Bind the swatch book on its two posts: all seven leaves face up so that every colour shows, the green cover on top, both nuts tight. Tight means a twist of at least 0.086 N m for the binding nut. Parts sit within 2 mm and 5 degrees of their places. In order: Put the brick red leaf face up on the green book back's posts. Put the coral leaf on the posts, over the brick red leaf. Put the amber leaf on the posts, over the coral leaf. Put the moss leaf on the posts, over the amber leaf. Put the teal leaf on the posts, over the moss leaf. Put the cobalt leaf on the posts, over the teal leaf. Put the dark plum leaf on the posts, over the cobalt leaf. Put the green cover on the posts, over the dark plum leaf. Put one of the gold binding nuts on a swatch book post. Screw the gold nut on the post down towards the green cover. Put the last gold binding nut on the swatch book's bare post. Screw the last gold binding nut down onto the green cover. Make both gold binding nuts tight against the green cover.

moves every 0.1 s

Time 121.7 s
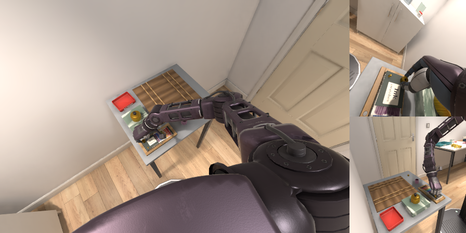C560 R460670316501600500403501478005t512527605i513552606m506537556r492534551l482533546e540598315 E478561

R500500498500546500500
R499500499501547500500r500501499l500501499
R499500500501547500500
R499500500501547500500
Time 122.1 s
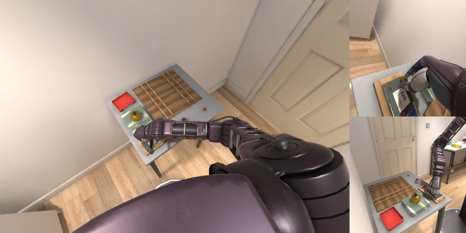C560 R460670316500600499410501544005t512527605i513552606m506537555r492535550l482535545e546612299 E478561

R500500500501547500500
R500500500501545500500t501506498i501493498r500501499
R500500499501531499500t500502499i500497499r500500499
R500501499501513499500t500499500i500501500r500499500
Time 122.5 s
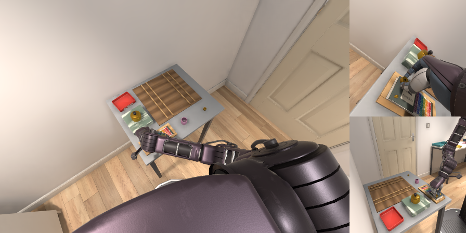C560 R460670316499600499445500583006t512525605i513552606m506537555r492535549l482535545e540622282 E478561

R500501500501503499500t500497500i500503500r500500501
R500500500500499499500t500496500i499505500
R499500499500483500500t501495500i500506500m500500502r500500502l500500501
R498500499500464500500t501497500i500503500m500500504r500499504
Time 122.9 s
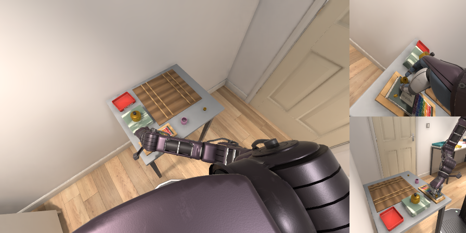C560 R460670316500600500432500573013t512521605i512558606m506537556r492535551l482535545e541621283 E478561

R499500500500454500500r500499504l501498503
R500501501500453500500m499500505r500500504
R500500500499453500500t500501500m499500502r500500502l500499503
R500499500499453500500m500500502l500500502
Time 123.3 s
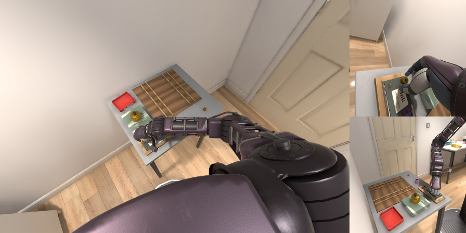C560 R460670315501600500401501512014t513521605i513558606m505536561r492534555l482533548e546609302 E478561

R500499500499454500500m500500501
R500500502500455500500l500500501
R500499502500454500500m500500501l500500501
R499498500499453500500t500505500i500494500
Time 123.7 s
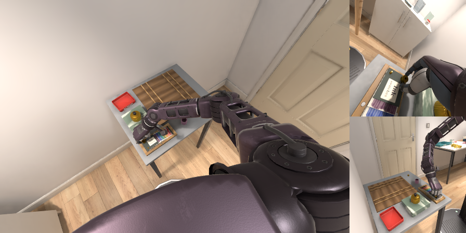C560 R460671316501600501415501447013t513521605i513558606m505536562r492534555l482533550e537598315 E478561

R498498498499454501500
R498499498499456501500t500505500i500493500
R499499499500471500500t500505500i501493500
R499499500500489500500t499503500i500498499
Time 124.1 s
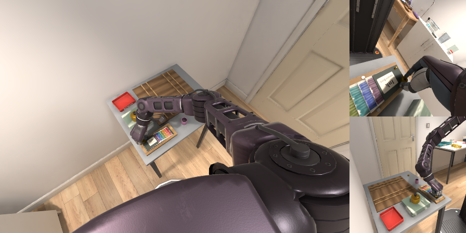C560 R460670316500600500451500413006t513526605i513553606m505536562r492534555l482533550e523597316 E478561

Rt500505499i501493498
Rt500507498i501491497m500500497r500500498l500500498
R500500499501502500500
R500500499501517499500t500507498i502489497r500500497
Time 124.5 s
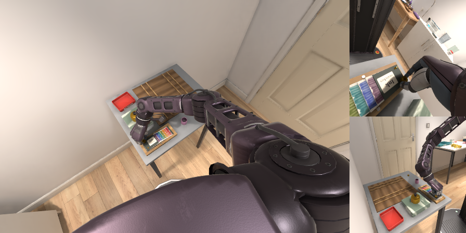C560 R460670316500600500448500414005t513527605i513552606m505537560r492534553l482533548e523597316 E478561

R500500499500535499500m500500497l501500498
R501500499500544500500r500500498e537501501
R501500500501546500500t502508498i501491498m500500497r500500498l500500498
R501500499500546500500e531507493
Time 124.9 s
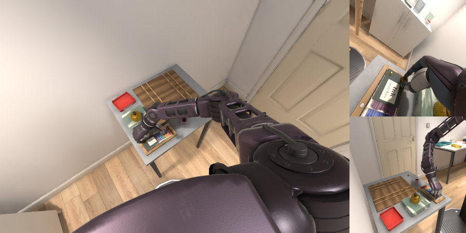C560 R460670316501600500408501462005t512527605i513552606m506537557r492534551l482533546e536597316 E478561

R500500498500546501500e529520480
R500500498500546501500i501490497m500501498r500501499l500501499
R499500499501546501500
R499500499501547500500
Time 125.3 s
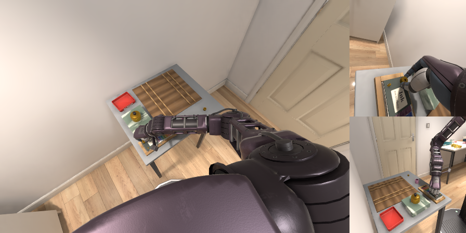C560 R460670316500600499404500528005t512526605i513551606m506538555r492535550l482534545e546607304 E478561

R500500500501548500500t503508497i501492497r499501499l500501499
R500500500501547500500
R500500499501545500500t503507498i501494498
R500500499501531500500t500503500i500498500r501500500
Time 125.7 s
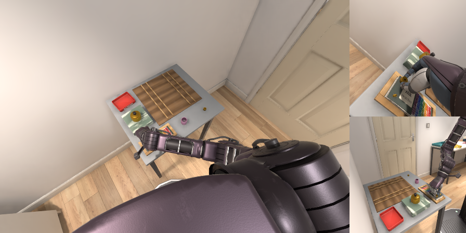C560 R460670316499600499436500577006t513526604i513551606m506538555r491535549l482535544e541620284 E478561

R500500499501513499500t499499500i500501500r501499501l500499501
Rt499497500i500503500
R499500500500499500500t500495500i500504500
R499500500500483500500t500493500i499507499m500500502r500500502l501499502
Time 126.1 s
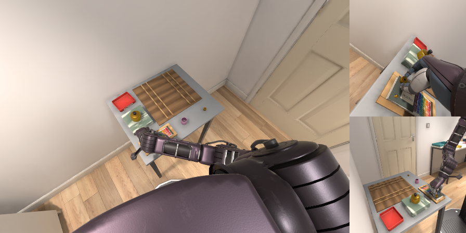C560 R460670316500600500442500581011t512522605i513555606m506538555r492534550l482534545e539622281 E478561

R499500499500464500500t501497500i500505499r499500503l501499503
R500500500500455500500i500502500m500498504l501499503e519474547
R500500500500453500500m500500503r499500503l500500503
R500500500499453500500t500501500i500499500m500500505r500500502
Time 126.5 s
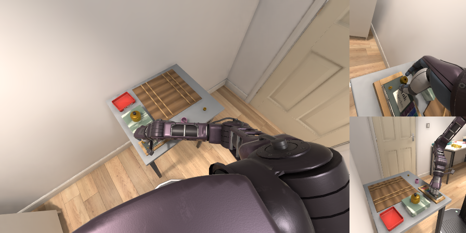C560 R460670316500600500404500529015t513520605i513558606m506537559r491534554l482533549e546612298 E478561

R499500499499453500500m500500502
R499499500499455500500t500501500m500500502r500500501
R501499502500456500500m500500502
R500499502500455500500
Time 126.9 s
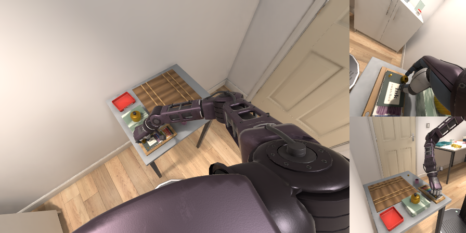C560 R460671316501600501404501472014t513521605i513558605m506537561r491534555l482533550e540598315 E478561

R499499500499454500500t500504500i500497500
R498498498499453500500t500506500i500495500
R498498498499455501500
R499499499499469501500t500505500i500495500
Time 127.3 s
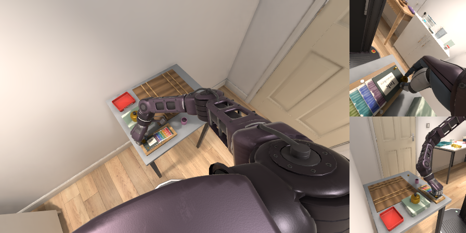C560 R460670316500600499448499415007t513526605i513554606m506537562r491534555l482533550e525596316 E478561

R500499500500488500500t500505500i500500499
Rt500504499i501495499m500500499
R500500499t500505498i501493498m500500497r500500498l500500498
Rt500505498i501491498
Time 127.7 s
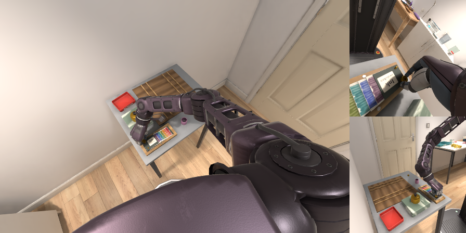C560 R460670316500600500452500412005t513527605i513554605m506537561r491534554l482533549e522596316 E478561

R499500499500515500500t501506498m500500497r500500498
R500500499501534500500m500500497r500500498l501500498
R501500499501544499500t501507498r500500498
R501500499500546500500m500500497r500500498l501501498e534499501
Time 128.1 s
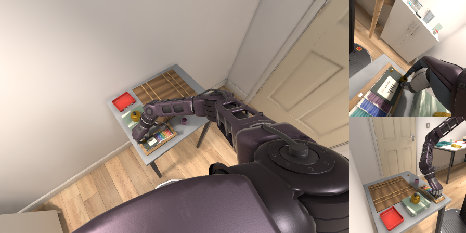C560 R460670316501600500416501445005t512527604i513553605m506537558r491534552l482533547e533597316 E478561

R501500498500546500500r500500498e531503496
R500500497500544500500m500500498r500501498l500501498e529516484
R499500497500544501500
R499500498501546501500
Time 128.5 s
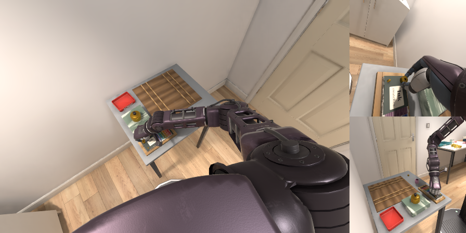C560 R460670316501600499400501508005t511527604i513553605m506537555r492535550l482534545e544602310 E478561

R499500498501547500500
R499500499501547500500t504507498
R499500499501547500500
R500500499501547500500i501494499
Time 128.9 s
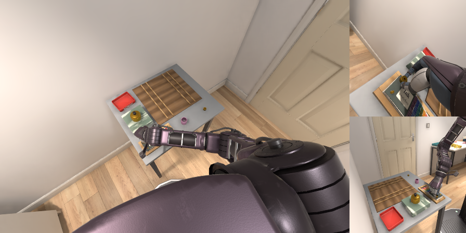C560 R460670316500600499428501569005t512527604i513552605m506537555r492535549l482534545e544617291 E478561

R500500499501534500500t501503499i501498499
R499500499501516500500t499500500i500501500
Rt499497500i500503500
R499500500t499496500i499504500
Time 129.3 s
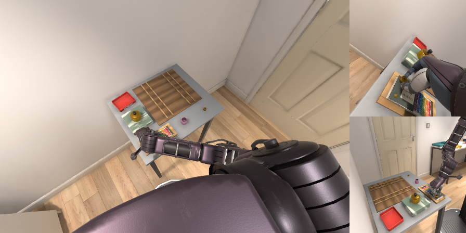C560 R460670316499600500445500584008t511525604i513554605m506537555r492535549l482534545e540621282 E478561

R499500500500487499500
R499500500500467499500t500497500i500502500m500500501r500500501l500500501
R500500500500455500500t501498500m500500502r500500502e520474545
R500500500500454501500m500500505r500500503
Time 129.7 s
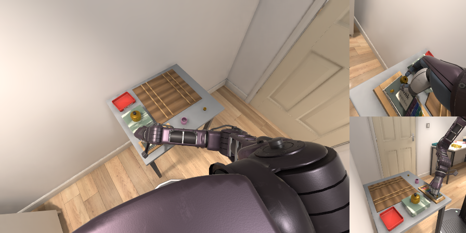C560 R460670316500600500412500548012t511522604i513557605m506537557r492535551l482534545e545616293 E478561

R500500500499454500500m499500505r500500503l501498503
R499500499499453500500t501499500m499500505
R499499500499455500500m499500502r500500502
R501499502500458500500m500500502r500500502l500500502
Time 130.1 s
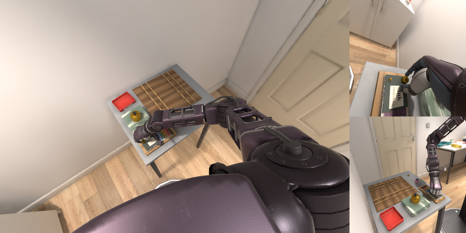C560 R460671315501600500401501483013t512521604i513557605m505537562r492535554l482532548e543601312 E478561

R500499503500457500500
R499499501499455500500
R498498499499454500500t500505500r500499501l500500501
R498498498499454501500
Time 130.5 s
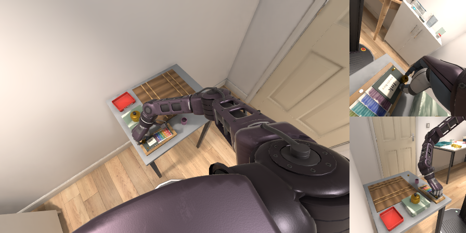C560 R460671316501600500432500426012t512523604i513557605m505537562r492534555l482533550e531596317 E478561

R499498498500464501500
R499499499500482500500t500504500
Rt500504500
hold
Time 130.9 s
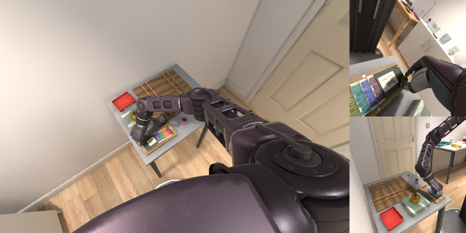C560 R460670316500600499452500412007t512527604i513557605m505537562r492534556l482533550e522595316 E478561

Rt500504500
Rt500504500
Rt500502499i500497499
Rt501505498i501493498m500500498r500500498l500501498
Rm500500497l501500498
R500500498500510500500t501506498r500500497
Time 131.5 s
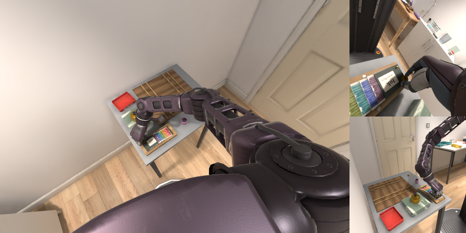C560 R460670316500600500451500413004t513529604i513555605m505537560r492534554l482533548e522595316 E478561

R500500498500528500500i500495499m500500497l501500498
R500500499501541500500m500500497r500500498l500500498e537500503
R500500500501546500500r500500498
R500500499500546500500m500500497r500500498l500500498e532503497
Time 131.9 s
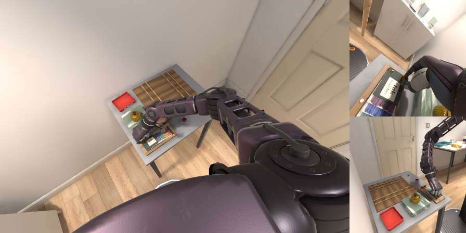C560 R460671316501600501411501455004t512530604i513555605m505537557r492534551l482533546e535595317 E478561

R499500497499545500500e531518482
R498500497500544501500
R499500499500546500500r500501499l500501499
R499500499500547500500
